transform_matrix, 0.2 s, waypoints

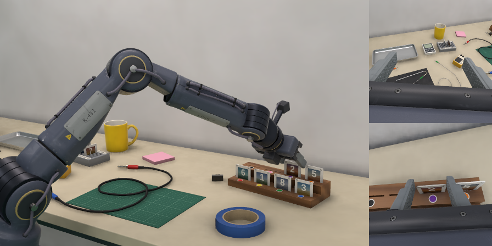R 505 -734 884, 68 -37 -63, -48 -88 0, 52. L 428 299 1115, 70 -64 -31, -68 -73 -2, 110. Base. Camera -834 -781 1334, 94 23 -25, 23 -97 -3
right matrix: 0.558 -0.479 0.678 0.505 -0.301 -0.878 -0.372 -0.734 0.773 0.004 -0.634 0.884; gripper: 0.052
left matrix: 0.211 -0.683 0.699 0.428 -0.229 -0.730 -0.644 0.299 0.950 -0.024 -0.311 1.115; gripper: 0.110
base: 0.000 0.000 0.000

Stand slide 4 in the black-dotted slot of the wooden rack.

right matrix: 0.558 -0.479 0.678 0.505 -0.301 -0.878 -0.372 -0.734 0.773 0.004 -0.634 0.893
left matrix: 0.211 -0.683 0.699 0.428 -0.228 -0.730 -0.644 0.299 0.951 -0.023 -0.309 1.115
